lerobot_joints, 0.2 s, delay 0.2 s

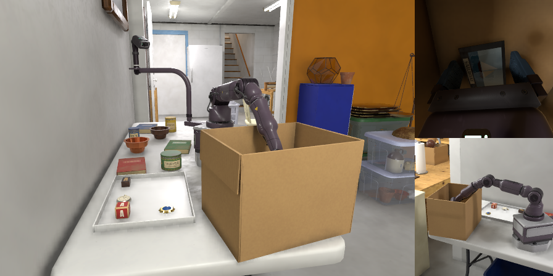R joints -51 75 -1 57 -27 45 -92, 403 398 22, 33 -11 -94, -32 -95 0, 94. Camera 1015 652 424, -79 -56 -24, -58 81 0
{"j1.pos": -51.1, "j2.pos": 74.6, "j3.pos": -0.7, "j4.pos": 56.5, "j5.pos": -27.0, "j6.pos": 44.6, "j7.pos": -91.5, "grip.pos": 100}

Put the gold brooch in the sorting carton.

{"j1.pos": -51.9, "j2.pos": 67.3, "j3.pos": -2.4, "j4.pos": 61.7, "j5.pos": -24.0, "j6.pos": 46.3, "j7.pos": -94.1, "grip.pos": 100}
